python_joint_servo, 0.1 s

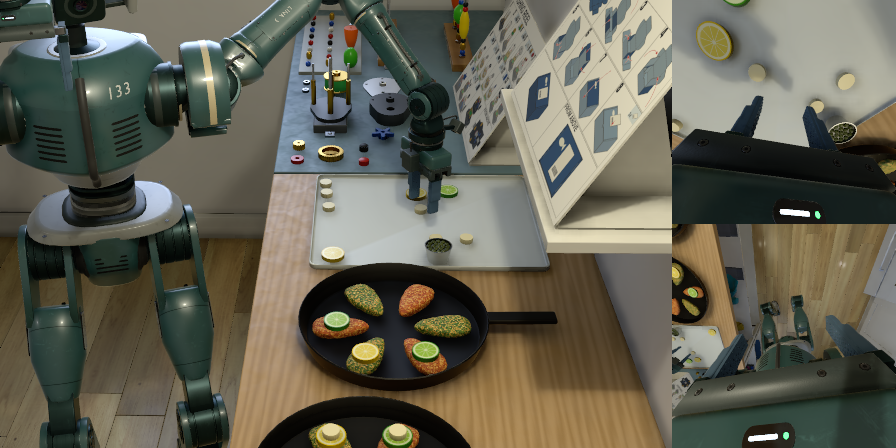R joints 158 15 -117 76 -27 105 -126, 346 -67 475, 0 0 -100, 0 -100 0, 110. L joints 36 131 -82 107 119 -48 71, 129 614 65, 1 -1 -100, 97 25 1, 57. Torso joints 392. Base. Camera 1650 70 1014, -82 20 -53, 24 97 -1
right.servo_j([2.766, 0.258, -2.037, 1.327, -0.466, 1.837, -2.206])
right.gripper.move(0.110)
left.servo_j([0.629, 2.295, -1.439, 1.869, 2.083, -0.846, 1.239])
left.gripper.move(0.057)
torso.move(0.392)
base.move(0.000, 0.000, 0.000)

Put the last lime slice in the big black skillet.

left.servo_j([0.710, 2.297, -1.560, 1.744, 2.129, -0.874, 1.062])
